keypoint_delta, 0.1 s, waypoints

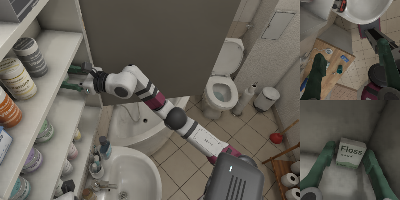R -259 494 466, -97 9 24, 25 0 97, 56. L -138 637 53, 0 100 0, 76 0 65, 100. Camera 2070, 4 80 61, 100 -5 0

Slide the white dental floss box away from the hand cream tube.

R552498480497499488503499511 L501500501500499499500499499
